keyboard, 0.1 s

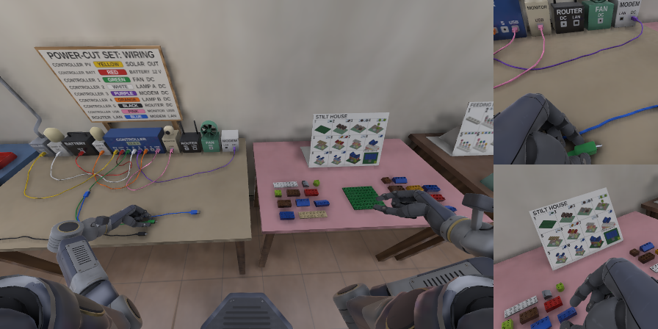R 381 412 248, -56 69 45, 62 0 78, 9, tips 15 29 124, 15 64 126, 6 43 74, -10 40 66, -21 39 59. L -410 656 310, 57 82 4, 7 0 -100, 2, tips 15 -34 125, 16 -57 126, 6 -43 74, -10 -40 66, -21 -39 60. Base. Head 0 46. Camera 671, 0 72 70, 100 0 0

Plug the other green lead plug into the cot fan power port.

L> x2 thumb -1 4 2 index -1 -4 2
